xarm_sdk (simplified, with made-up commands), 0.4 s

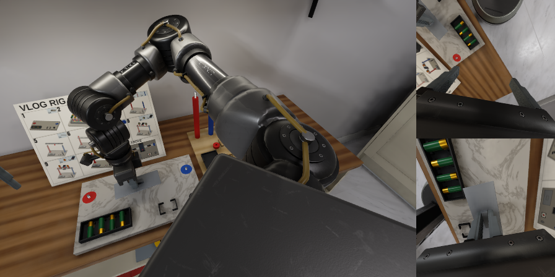R 448 -247 91, -3 1 -100, 78 -63 -3, 13. L 528 -7 285, 0 0 -100, 0 100 0, 110. Base. Head -62 45. Camera 88 -72 616, 33 -62 -71, -88 -47 0
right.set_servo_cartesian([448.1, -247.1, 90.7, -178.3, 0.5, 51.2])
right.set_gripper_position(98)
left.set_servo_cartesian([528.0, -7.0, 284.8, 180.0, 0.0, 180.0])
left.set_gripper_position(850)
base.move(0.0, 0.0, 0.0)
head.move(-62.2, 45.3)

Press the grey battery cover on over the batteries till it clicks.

right.set_servo_cartesian([456.8, -181.5, 78.5, -178.9, 0.2, 49.5])
right.set_gripper_position(0)
left.set_servo_cartesian([527.8, -7.2, 285.0, 180.0, 0.0, 180.0])
